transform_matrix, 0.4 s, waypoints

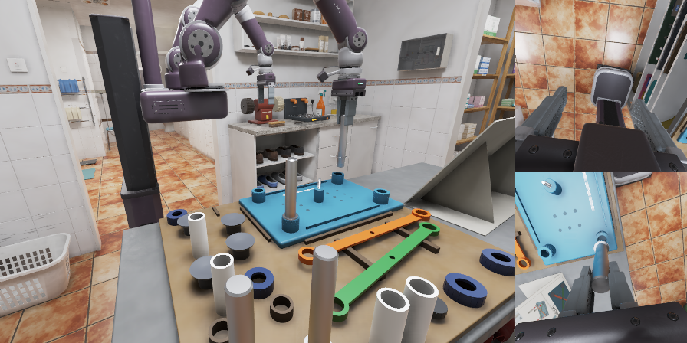R 470 -304 1091, -1 -1 -100, 5 100 -1, 24. L 439 181 1136, 0 0 -100, 0 -100 0, 94. Base. Camera -108 -884 1192, 40 86 -32, 90 -43 -2
right matrix: -0.999 0.052 -0.009 0.470 0.052 0.999 -0.008 -0.304 0.009 -0.009 -1.000 1.091; gripper: 0.024
left matrix: 1.000 0.000 -0.002 0.439 0.000 -1.000 0.000 0.181 -0.002 0.000 -1.000 1.136; gripper: 0.094
base: 0.000 0.000 0.000

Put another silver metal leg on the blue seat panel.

right matrix: -0.999 0.054 0.002 0.473 0.054 0.999 0.003 -0.302 -0.002 0.003 -1.000 1.089; gripper: 0.000
left matrix: 1.000 0.000 -0.001 0.438 0.000 -1.000 0.000 0.180 -0.001 0.000 -1.000 1.137
